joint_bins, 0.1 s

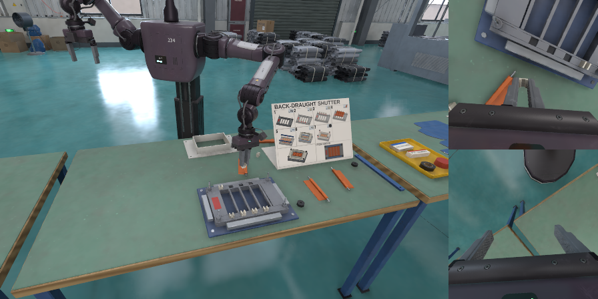R joints 5 136 23 126 -77 52 139, 343 -293 1213, 0 0 -100, 0 100 0, 110. L joints 80 82 -100 95 -62 -8 -29, 446 474 878, 17 4 -98, 74 -67 10, 15. Torso joints 768. Base. Camera 1237 579 1449, -82 -20 -54, -26 97 3

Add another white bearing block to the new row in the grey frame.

128 128 128 128 128 128 128 255 128 124 128 126 138 124 120 0 128 128 128 128
